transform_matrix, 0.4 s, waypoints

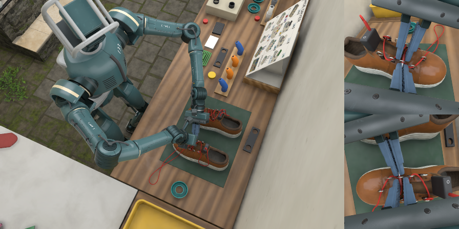R 539 -79 95, 30 33 -90, 94 7 34, 9. L 539 -45 83, 27 -77 -58, -94 -8 -33, 2. Base. Camera 676 -530 1392, -20 38 -90, 90 43 -2
right matrix: -0.178 0.937 0.299 0.539 0.942 0.074 0.327 -0.079 0.284 0.340 -0.896 0.095; gripper: 0.009
left matrix: -0.212 -0.940 0.267 0.539 -0.633 -0.076 -0.770 -0.045 0.745 -0.332 -0.579 0.083; gripper: 0.002
base: 0.000 0.000 0.000

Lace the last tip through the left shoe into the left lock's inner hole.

right matrix: -0.177 0.937 0.300 0.539 0.942 0.073 0.327 -0.080 0.284 0.341 -0.896 0.095; gripper: 0.010
left matrix: -0.194 -0.939 0.284 0.540 -0.693 -0.073 -0.717 -0.030 0.694 -0.336 -0.636 0.083; gripper: 0.000
